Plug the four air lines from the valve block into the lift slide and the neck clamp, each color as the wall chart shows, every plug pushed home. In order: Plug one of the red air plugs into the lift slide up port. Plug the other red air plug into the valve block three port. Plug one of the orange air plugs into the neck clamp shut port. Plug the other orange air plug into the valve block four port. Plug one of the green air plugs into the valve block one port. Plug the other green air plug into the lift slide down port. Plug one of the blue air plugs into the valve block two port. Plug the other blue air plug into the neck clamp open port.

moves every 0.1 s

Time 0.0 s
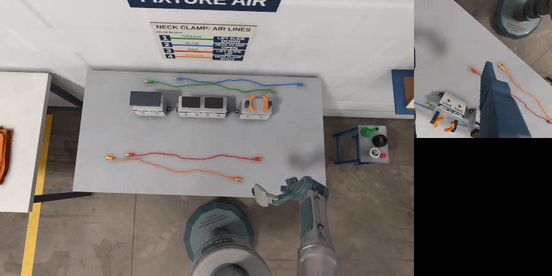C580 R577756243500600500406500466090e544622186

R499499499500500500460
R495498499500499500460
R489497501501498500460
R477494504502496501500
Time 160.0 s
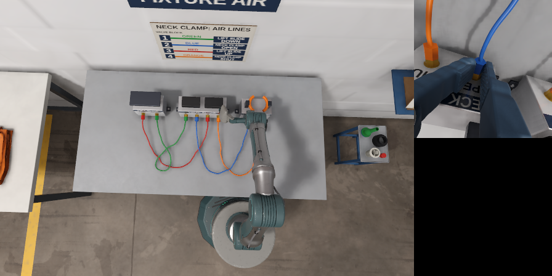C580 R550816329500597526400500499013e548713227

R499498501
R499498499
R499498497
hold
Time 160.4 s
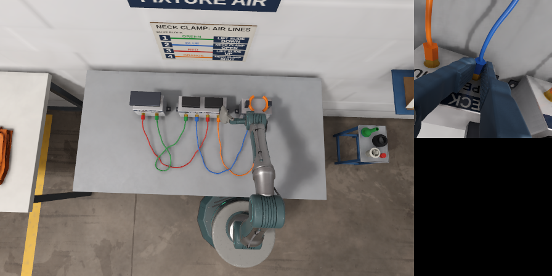C580 R550816329500596528400500499013e548712226

hold
R499498497500500500511
hold
hold
hold
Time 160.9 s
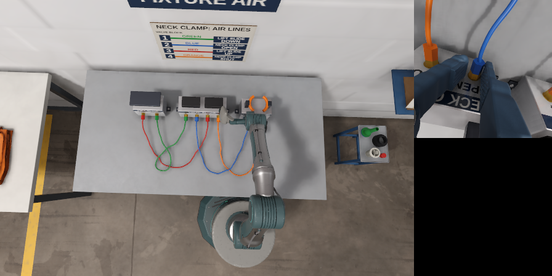C580 R549816329500596528400500499024e548712225

R500498499
R499494498
R498487495
R498475491
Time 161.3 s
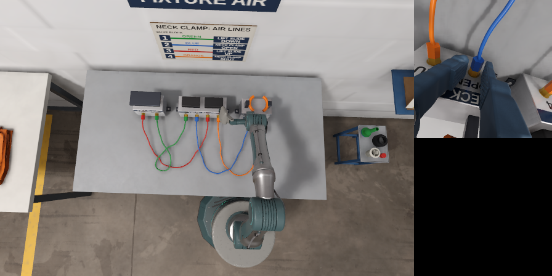C580 R549813327500596528400500499024e548711223

R499466486
R500460480
R500460475
R499463471
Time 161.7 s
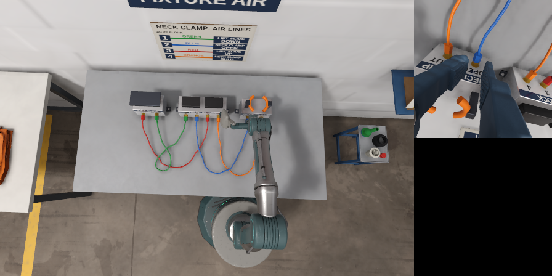C580 R549796319500596528400500499024e548708211

R498467470
R498473472
R499479476
R499486484
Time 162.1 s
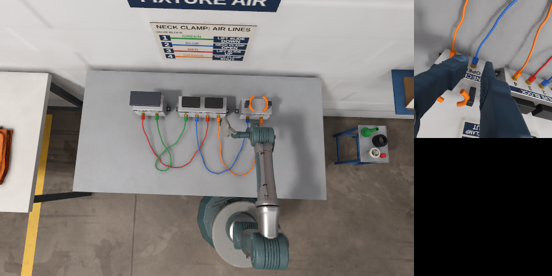C580 R549786308500596528400500499024e547706197

R500491490
R500496495
hold
hold
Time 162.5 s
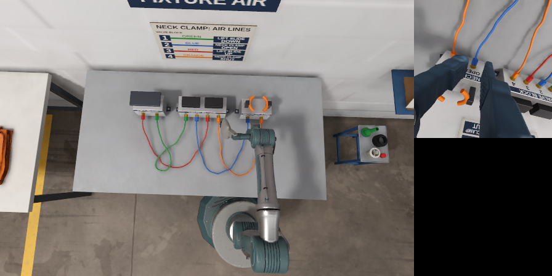C580 R549784306500596528400500499024e547705195

hold
hold
hold
hold
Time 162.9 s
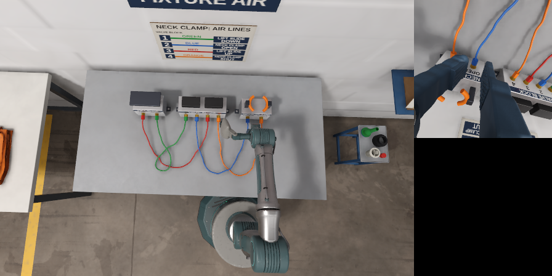C580 R549784306500596528400500499024e547705195

hold
hold
hold
hold
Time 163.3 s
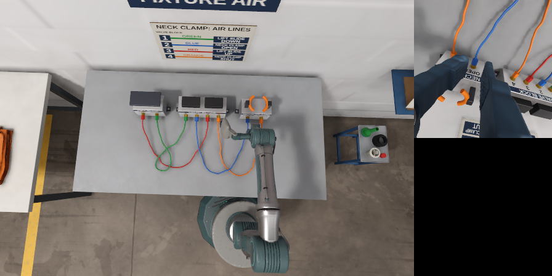C580 R549784306500596528400500499024e547705195

done
